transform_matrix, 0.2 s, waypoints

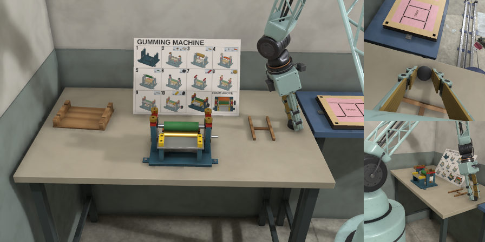R 59 -702 849, -37 -5 -93, -13 99 1, 50. Base. Camera 468 509 1627, 1 -84 -55, -100 -2 1
matrix: -0.918 -0.132 -0.374 0.059 -0.125 0.991 -0.045 -0.702 0.377 0.005 -0.926 0.849; gripper: 0.050
base: 0.000 0.000 0.000

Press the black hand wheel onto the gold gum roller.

matrix: -0.918 -0.132 -0.374 0.059 -0.125 0.991 -0.044 -0.702 0.376 0.006 -0.926 0.850; gripper: 0.041
